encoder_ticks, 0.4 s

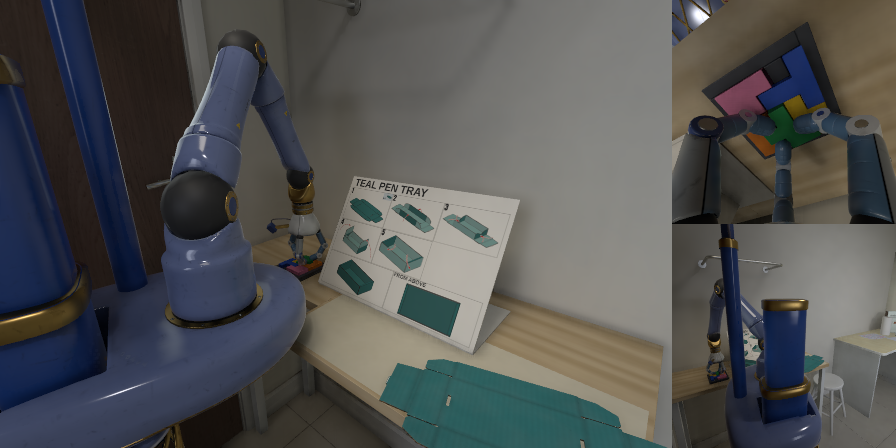R joints -52 38 -12 116 17 27 -18, 367 277 22, 0 0 -100, 70 71 0, 22, tips 0 -19 132, 18 9 133, -15 8 133. Torso joints 492. Base. Camera -27 -556 439, 49 81 -32, 85 -52 -3
1452,2484,1908,3364,2236,2360,1848,22,0,-19,132,18,9,133,-15,8,133,492,0,0,2048

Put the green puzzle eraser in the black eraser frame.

1448,2471,1904,3366,2232,2371,1852,39,0,-29,133,26,15,133,-25,14,133,492,0,0,2048
